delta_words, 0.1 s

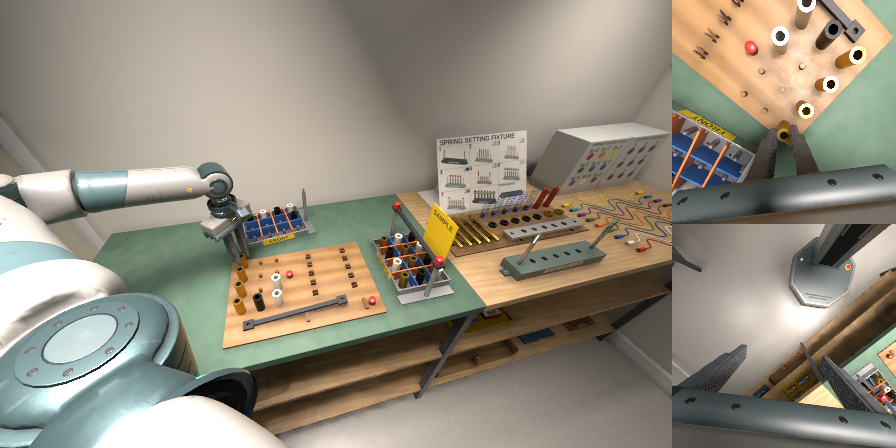R 455 274 61, 0 100 0, -80 0 60, 128. L -290 544 518, 0 100 0, -46 0 -89, 23. Base. Head 37 39. Camera 603, 0 63 78, 100 0 0

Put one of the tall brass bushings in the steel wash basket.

R right 0 tipaway 0 L left 1 up 2 tipaway 0 close 8 B500500500
